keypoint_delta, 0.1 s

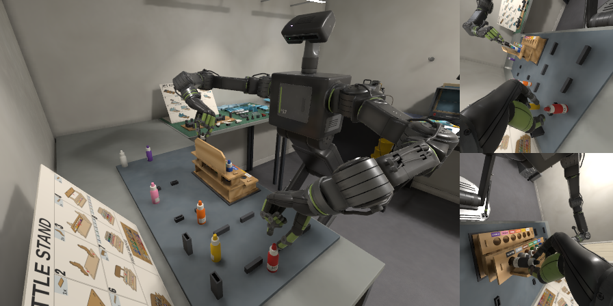R -107 289 793, -14 90 -40, 95 0 -32, 5, tips 15 33 124, 16 61 126, 6 45 63, -10 42 56, -22 42 51. L 97 368 356, -39 91 -16, 36 0 -93, 13, tips 15 -27 124, 15 -67 126, 7 -44 74, -10 -40 66, -22 -39 60. Base. Camera 1283, -1 42 91, 100 1 0

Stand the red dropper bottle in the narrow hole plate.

R500504501506499497496499501t501511497i502489497m500500500r500500500l501499501 L500501500503500496499500504t500500500i500500500m500500500r500500500l501500499 B500500500
